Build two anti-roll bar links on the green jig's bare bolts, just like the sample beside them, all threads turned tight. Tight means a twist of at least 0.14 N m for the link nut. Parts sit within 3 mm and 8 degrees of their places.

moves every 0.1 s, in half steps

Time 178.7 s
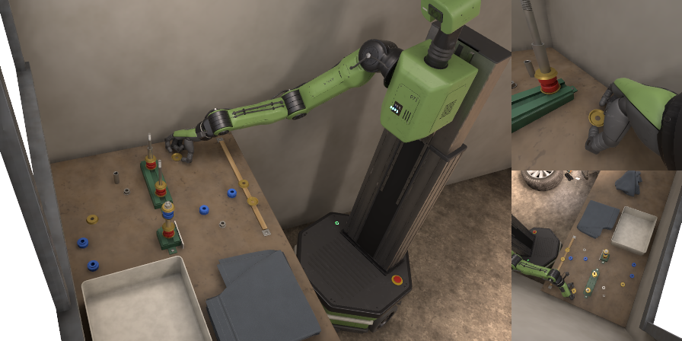C547 R469830564475591466420500560029t516516607i516578608m506544574r490540566e568787600

R501510501500498500500
hold
hold
R499500499
R497502497
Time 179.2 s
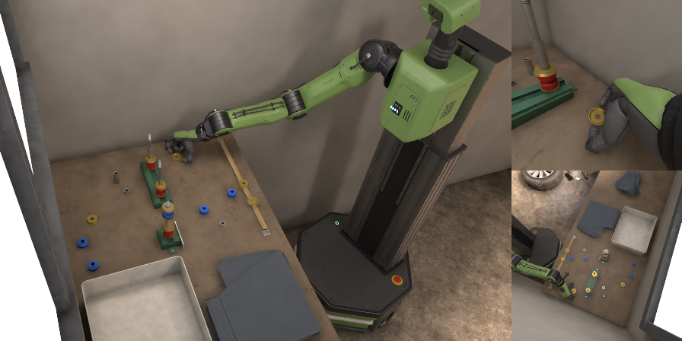C547 R469831564475591466420500560029t516516607i516578608m506544574r490540566e568788600

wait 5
R501502501i500501500
hold
hold
Rt499499501
hold
Rt499503500i500496500
Rt500505499i501489500
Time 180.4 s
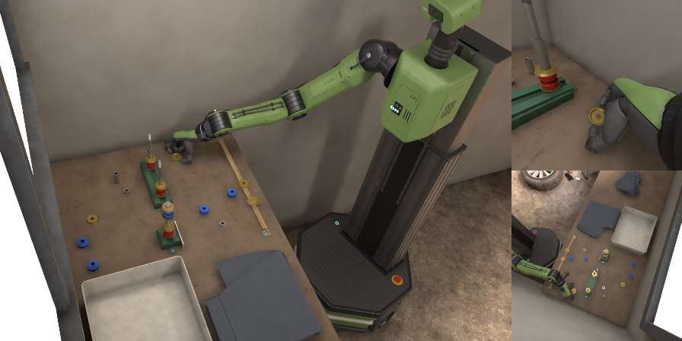C547 R469831564475591466420500560029t517517607i516578608m506544574r490540566e568788599

Rt500506499
Ri500495500
Ri500498500
Rt499499500
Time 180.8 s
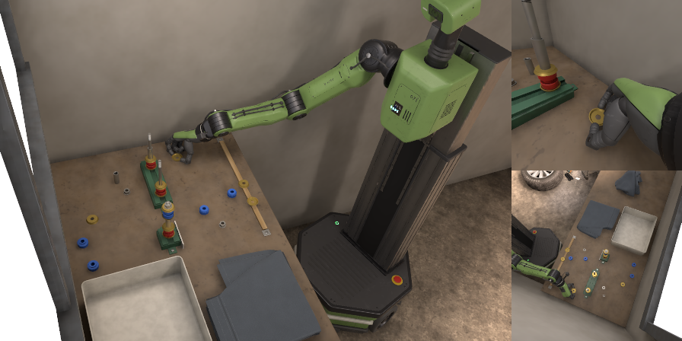C547 R469831564475591466420500560020t517521606i517569608m506544574r490540566e568788599

Rt500501500i501496499m500500497r500500497
hold
Rt500503499i501495498m500500497r500500497
R499496499t500504499m500500497r500500497
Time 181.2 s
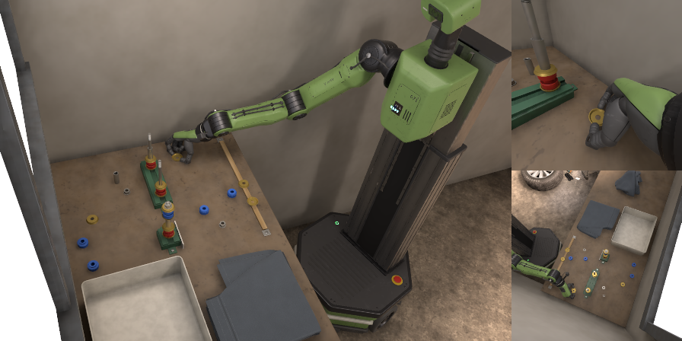C547 R469831564475591466420500560019t517522606i518567607m506544571r490540563e568788600

R496488499i500495499m500500497r500500497
R487468493500502500500m500500497
R479444487t499501499i500496499m500500497r500501498
R472420483501502501500t499500499
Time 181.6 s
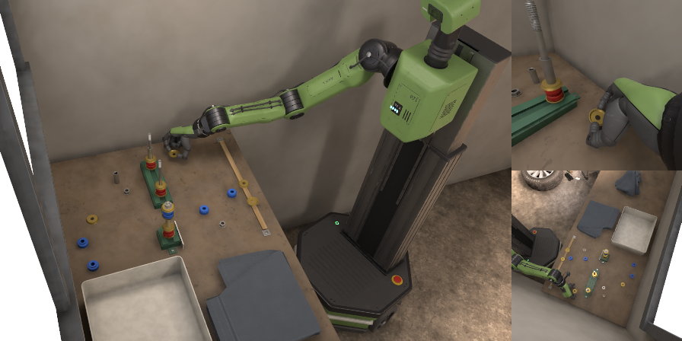C547 R466823562474591467421500561018t517523606i517568608m506544567r490541560e565786598

R468404479501502501500
R465394479499502501500m500500501r500501500
R465392476499502501500i500497499r500500501
R465392476
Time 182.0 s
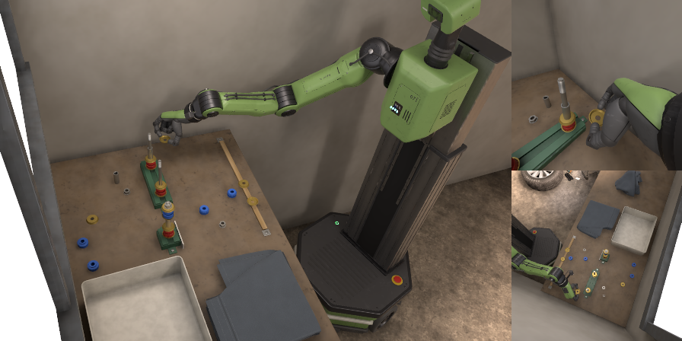C547 R459802557473590467421499562018t517522606i517567608m506544567r490541560e557778592

R466392474499496501500
R469406472499494501500
R472424466499492501500
R476452459500488500500
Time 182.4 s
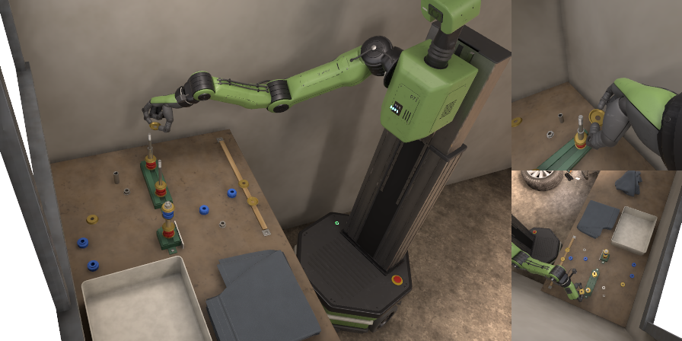C547 R452784551474590465419499558018t517522606i517567608m506544568r490541560e550768584

R480476455500486500500
R485500462501486499500
R490512473503490497500
R496512487501494499500
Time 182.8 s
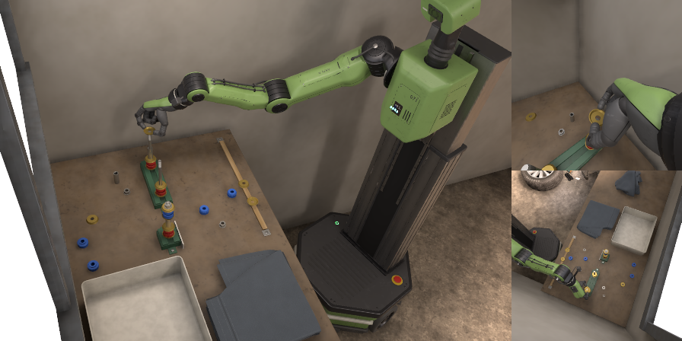C547 R450784544479591464414500550018t517522606i517567608m506544568r490541560e547763578

R499504496
hold
hold
R501504501501500501500
R500506503503498503500
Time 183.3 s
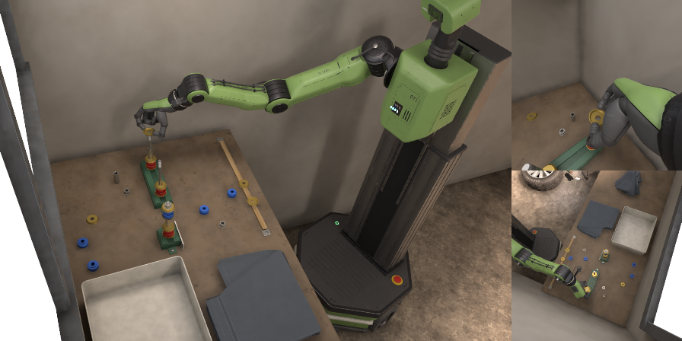C547 R450784544478591464413500550018t517522606i517567608m506544568r490541560e547763577

R500510503
R501512501
R500518500
R500526500
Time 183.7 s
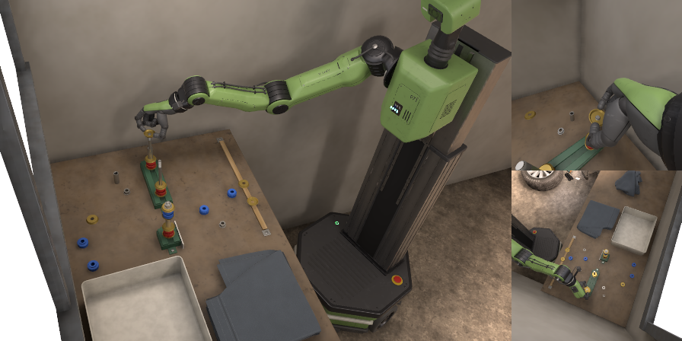C547 R450787544478591464413498549018t517522606i517567608m506544568r490541560e548765578

R501546499500498500500
R501562499
R500558500500498500500
R500544500
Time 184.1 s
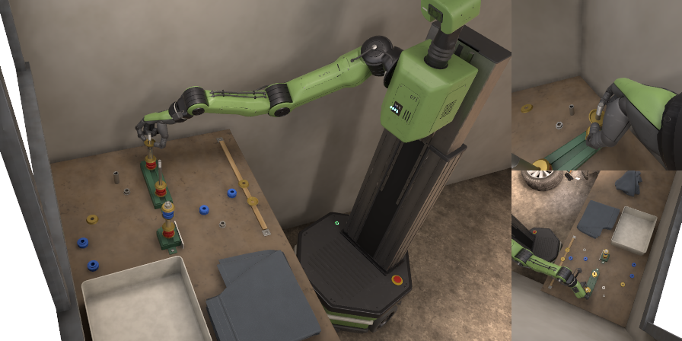C547 R450798544479591464412498548018t517522606i517567608m506544568r490541560e550768579

R501522499
hold
R500498500
hold
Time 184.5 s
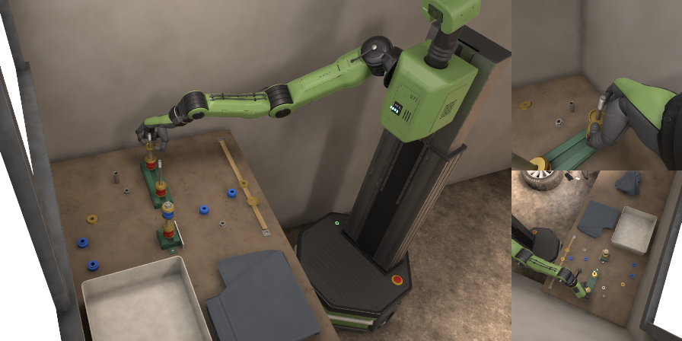C547 R450800544479591464412498548018t517522606i517567608m506544568r490541560e550768578

R500500500t501501500
Rt501500503i499501505m500500501
Rt501493512i497513515m500500502r500500501
Rt498480517i496530516m500500504r500500503
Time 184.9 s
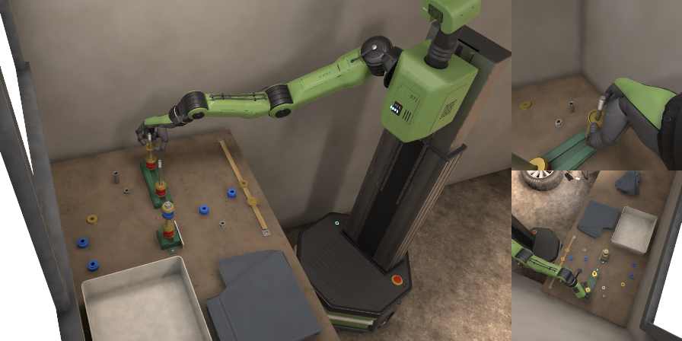C547 R450800544478591464412498548021t518521610i516570614m506544568r490541560e550768579

Rt499472514i499535509m500500505r500499505
Rt500474506m500500505r500499505
Rt500485500i502510499
Rt499494499
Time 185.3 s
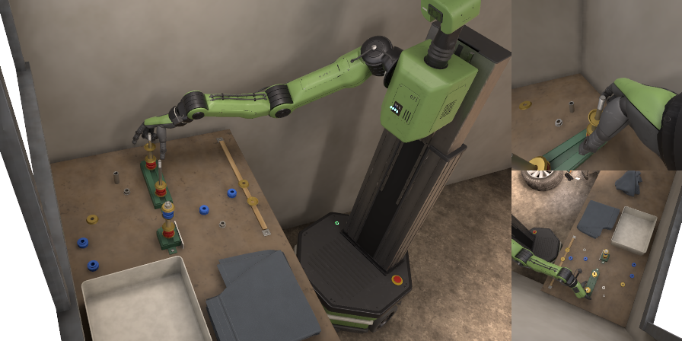C547 R450801544479591464412498548068t517491624i515604624m506544574r490540566e550768579

Rt498497499i500501500
Ri500501500
hold
hold
R500480511506500497500t500508501i500496501
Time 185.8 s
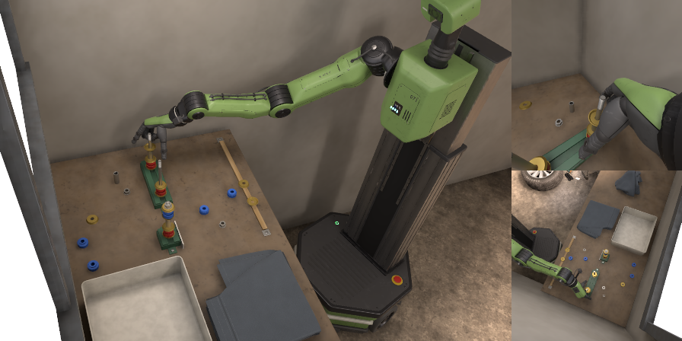C547 R450801544479591464412499548071t515488623i515606624m506544574r490540566e550768579

R499460524510500493500t500516501i500488502
R497440520513496493500t500515501
R497430508514490492500t500512500i500486500
R497416492514482492500t500513500i500489500
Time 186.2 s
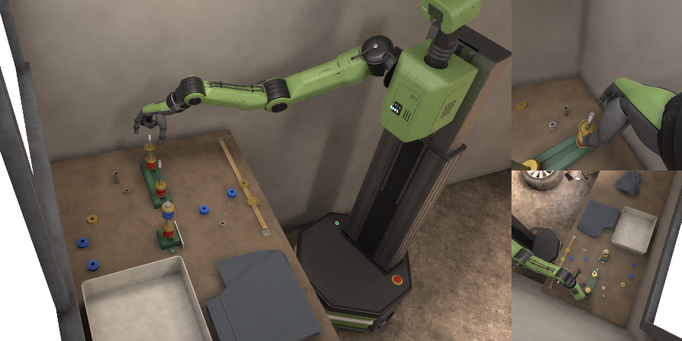C547 R449788548485595472410499544046t515505624i515590625m506544574r490540566e547763578

R497408483517476492500t500514500i500489500
R500412480516472493500t500514500i500488500
R500424483513476493500t500511500i500488500
R501454490507486496500t500508500i500488500
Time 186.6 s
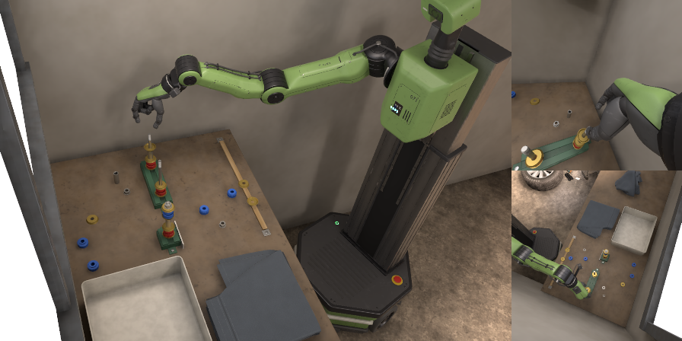C547 R450771544494598479404500527024t515521624i515576625m506544574r490540566e542750573

Rt500502499i500496499
Rt501515496i502483496m500500497r500500498
R499502499500500500500t500501500i500497500m500500499r500500499
Rt501514497i502485497m500500498r500500498
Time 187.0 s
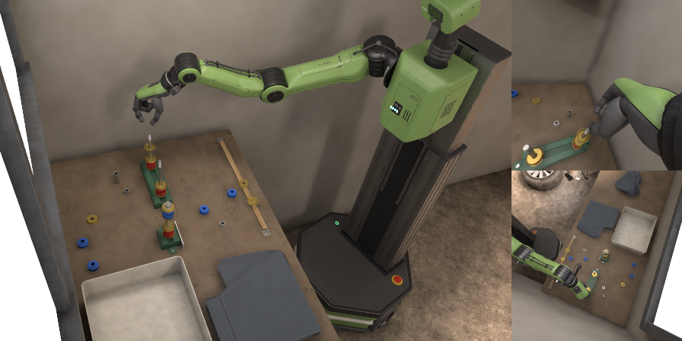C547 R450771544495598480404500526010t516529623i516565624m506544573r490540565e542748572

Rt499494502i498505502m500500502r500500501
Ri499504501
hold
B500500505
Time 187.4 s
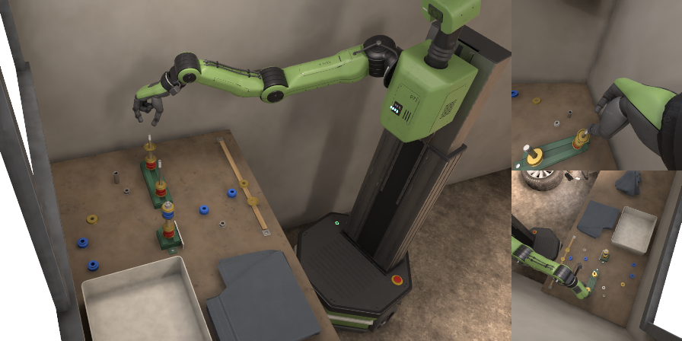C547 R450771544495598480404500526016t515525624i515568625m506544574r490540566e542748572

B500500518
R500500497 B500500534
R503500494 B500500542
R503500494 B500500535
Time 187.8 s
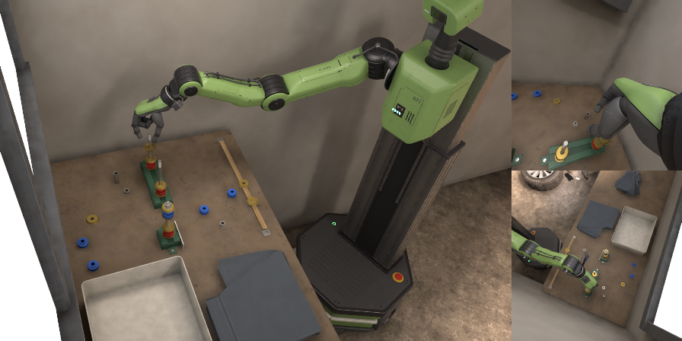C547 R453771524497598479401500517016t515525624i515568625m506544574r490540566e542748563

B501500518
R499498507 B508500508
B520500511
B536501522
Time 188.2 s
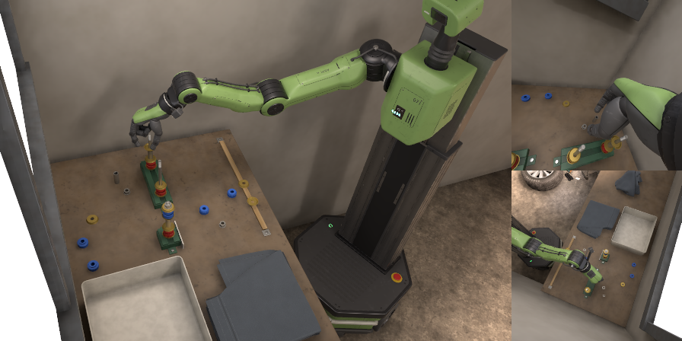C547 R451770515497598479401500514016t515525624i515568625m506544574r490540566e540748555

B548501533
R497506486 B558502538
B562502540
B562502540
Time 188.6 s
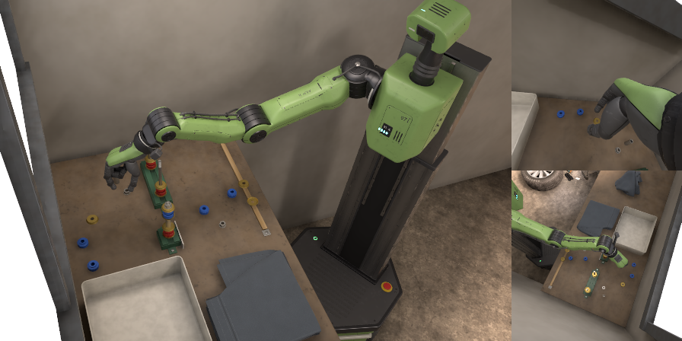C547 R442771472500598479400500503016t515525624i515568625m506544574r490540566e527748525

B557502537
B549502532
B537501524
B523501514
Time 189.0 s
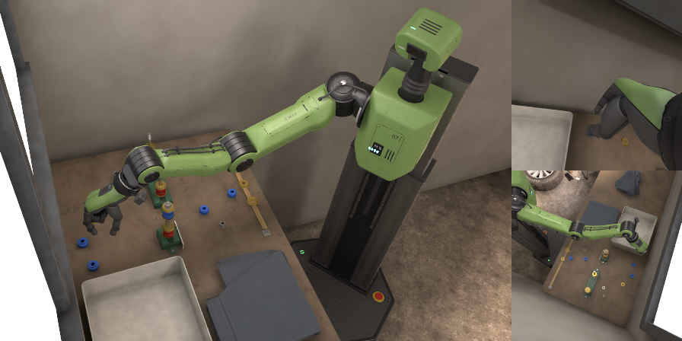C547 R438771439502598480400500494016t515525624i515568625m506544574r490540566e517748497

R503494508
hold
hold
R500498500
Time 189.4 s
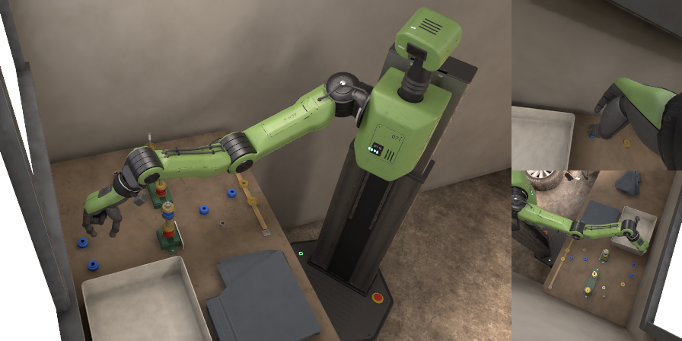C547 R439770439501598479400500494016t515525624i515568625m506544574r490540566e517748495

hold
hold
hold
hold
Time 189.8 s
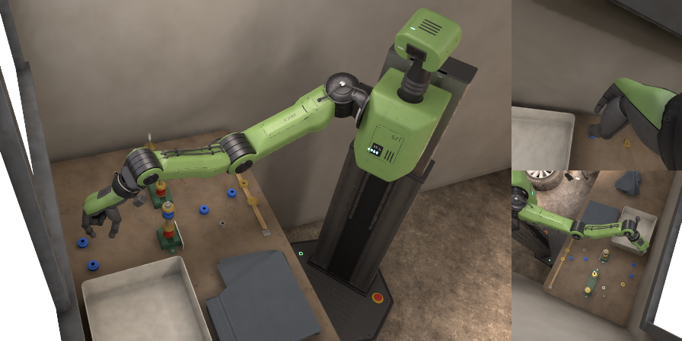C547 R438770439501598479400500494016t515525624i515568625m506544574r490540566e517748495

hold
hold
R496510518500508497500
R491520542500518494500
